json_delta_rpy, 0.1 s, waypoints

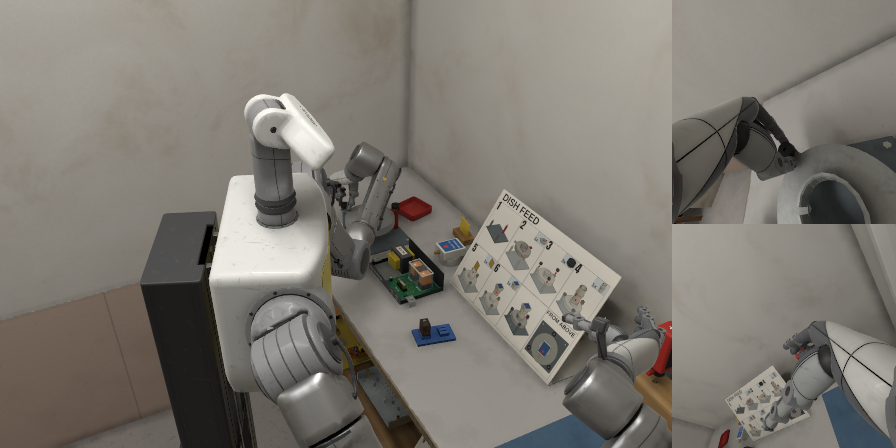R 578 -105 436, -7 97 -24, 99 4 -12, 104, tips 9 -10 133, 25 112 135, 7 113 135, -11 113 131. L 182 829 92, -1 0 -100, 66 -75 0, 10, tips 15 -32 134, 17 -68 136, 7 -48 71, -11 -44 63. Base. Camera 145 -897 1165, 0 83 -55, 100 -3 -4

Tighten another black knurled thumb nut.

{"right": {"position": {"x": 0.1, "y": -0.2, "z": 0.0}, "rotation": {"roll": 0.1, "pitch": -0.1, "yaw": 0.0}}, "left": {"position": {"x": 0.0, "y": -0.1, "z": 0.4}, "rotation": {"roll": 0.1, "pitch": -0.8, "yaw": -37.1}, "grip": 0.00, "thumb": {"thumb_x": 1.6, "thumb_y": -15.6, "thumb_z": -4.8}, "index": {"index_x": 2.6, "index_y": 17.3, "index_z": -5.7}, "middle": {"middle_x": 0.0, "middle_y": 0.0, "middle_z": -2.1}, "ring": {"ring_x": 0.0, "ring_y": -0.2, "ring_z": -1.1}}, "base": {"forward": 0.6, "left": -0.6, "turn_left": 0.0}}
